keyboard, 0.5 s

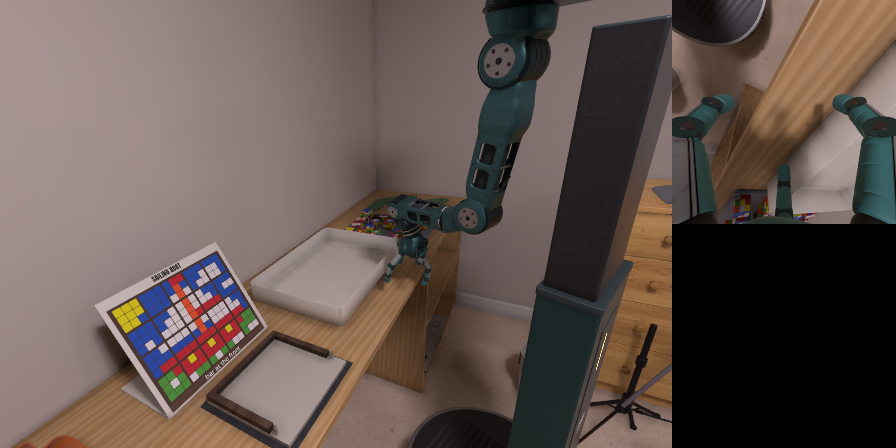R 192 599 994, -20 97 15, -85 -24 46, 125, tips 0 -71 153, 61 35 153, -61 35 153. Base. Camera 1443, -3 38 93, 100 7 0

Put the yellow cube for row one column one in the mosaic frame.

> d35 r44 w77 k2 q33 l11 x35 thumb 0 11 0 index -15 -9 0 middle 15 -9 0
